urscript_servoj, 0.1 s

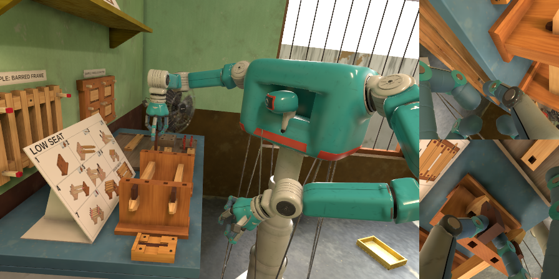R joints 36 71 -34 113 -101 96 83, 399 -374 209, 1 1 -100, -78 63 0, 6, tips 0 -10 122, 75 0 122, 0 10 123, -75 0 122. L joints 47 46 -75 100 -106 27 26, 432 70 79, 20 -70 -68, 81 -27 52, 6, tips 0 0 123, 19 0 91, 0 -19 91, -19 0 91. Torso joints 592. Base. Camera 866 456 505, -64 -70 -31, -76 65 10
servoj([0.6354, 1.2315, -0.5865, 1.9784, -1.7611, 1.6749, 1.4446]) # right
rq_move(242) # right
set_thumb([0.000, -0.010, 0.122]) # right
set_index([0.075, 0.000, 0.122]) # right
set_middle([0.000, 0.010, 0.123]) # right
set_ring([-0.075, 0.000, 0.122]) # right
servoj([0.8251, 0.7999, -1.3027, 1.7407, -1.8549, 0.4741, 0.4589]) # left
rq_move(243) # left
set_thumb([0.000, 0.000, 0.123]) # left
set_index([0.019, 0.000, 0.091]) # left
set_middle([0.000, -0.019, 0.091]) # left
set_ring([-0.019, 0.000, 0.091]) # left
set_torso([0.592])
set_base([0.000, 0.000, 0.0000])

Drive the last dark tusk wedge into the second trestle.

servoj([0.7058, 1.1333, -0.6404, 1.9318, -1.8052, 1.7021, 1.4859]) # right
rq_move(255) # right
set_thumb([0.000, 0.002, 0.115]) # right
set_index([0.076, 0.000, 0.122]) # right
set_middle([0.000, -0.008, 0.112]) # right
rq_move(244) # left
set_index([0.019, 0.000, 0.092]) # left
set_middle([0.000, -0.020, 0.091]) # left
set_ring([-0.019, 0.000, 0.092]) # left
set_base([0.000, 0.000, -0.0001])
